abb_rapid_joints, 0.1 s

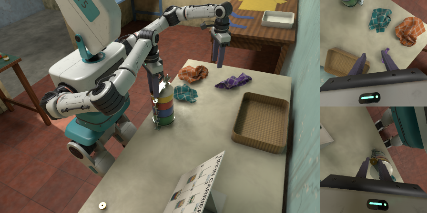R joints 113 3 -77 94 -66 101 -136, 321 53 241, 0 0 -100, -79 61 0, 34. L joints 125 50 -110 70 108 -104 -125, 510 393 247, 0 0 -100, -59 81 0, 60. Torso joints 285. Base. Camera 737 -621 855, -38 65 -66, 89 45 -6
T_ROB_R: MoveAbsJ [112.8,3.2,-77.3,94.3,-65.6,101.3,-136.3], vmax, fine, tool0;
T_ROB_R: g_MoveTo 33.7;
T_ROB_L: MoveAbsJ [124.9,50.0,-110.2,70.1,108.1,-104.2,-125.2], vmax, fine, tool0;
T_ROB_L: g_MoveTo 59.7;
Set_torso [284.6];
Set_base [0.0,0.0,0.0];

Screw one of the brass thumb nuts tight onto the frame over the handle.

T_ROB_R: MoveAbsJ [112.2,3.1,-76.6,94.4,-66.2,102.0,-141.0], vmax, fine, tool0;
